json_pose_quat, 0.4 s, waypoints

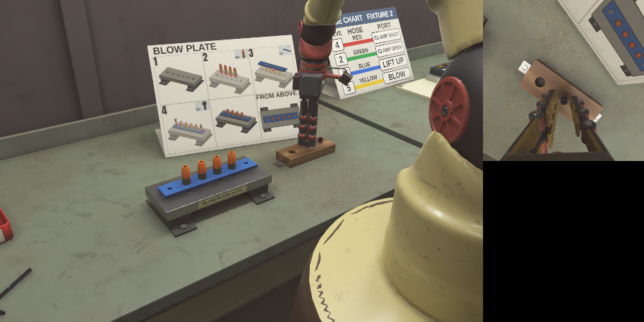R 467 -519 919, -1 -1 -100, 32 -95 0, 22. Base. Camera 34 384 1392, 51 -71 -49, -81 -58 0
{"arm": {"position": [0.467, -0.519, 0.919], "rotation": [0.002, 0.987, 0.160, -0.003], "gripper": 0.022}, "base": [0.000, 0.000, 0.000]}

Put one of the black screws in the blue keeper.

{"arm": {"position": [0.466, -0.519, 0.914], "rotation": [0.003, 0.987, 0.160, -0.003], "gripper": 0.000}}
